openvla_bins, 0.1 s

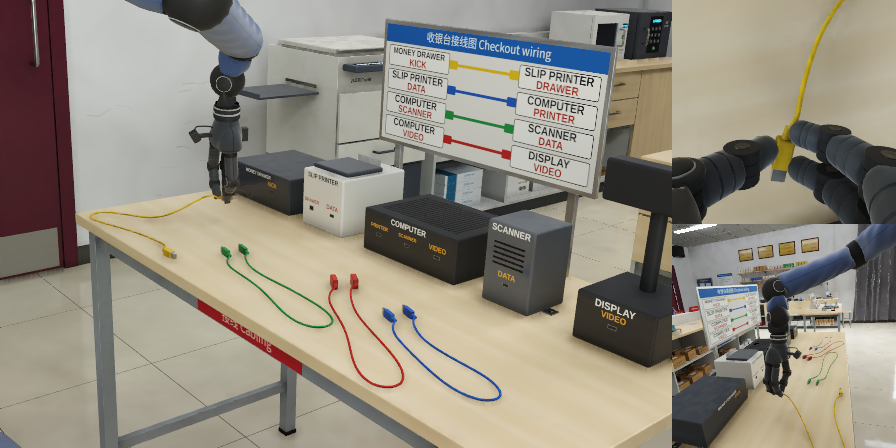R -256 -75 1978, -8 91 42, -39 -41 82, 7, tips 0 -16 177, 15 13 178, -15 14 178. Base. Camera 1426, 4 -95 -31

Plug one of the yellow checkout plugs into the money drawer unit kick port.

133 126 137 130 115 125 0 128 128 128 128 128 128 128 128 128 128 128 128
